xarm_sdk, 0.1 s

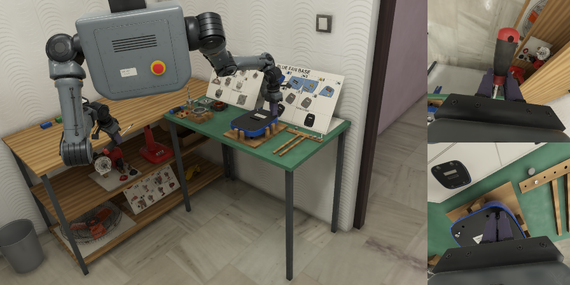R 417 -580 93, 0 0 -100, -94 -35 0, 8. L 312 224 144, 37 -11 -92, 67 72 18, 27. Base. Camera -1210 -113 933, 86 -7 -51, -14 -98 -11
right.set_servo_cartesian([417.4, -579.8, 93.4, -179.8, 0.2, -69.6])
right.set_gripper_position(71)
left.set_servo_cartesian([311.5, 223.7, 143.6, 168.7, 19.7, 132.9])
left.set_gripper_position(241)
base.move(0.0, 0.0, 0.0)

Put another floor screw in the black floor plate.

right.set_servo_cartesian([417.4, -579.8, 93.5, -179.8, 0.3, -69.3])
right.set_gripper_position(207)
left.set_servo_cartesian([311.4, 223.8, 143.8, 168.7, 19.8, 132.9])
left.set_gripper_position(0)
base.move(-0.1, 0.1, 0.0)
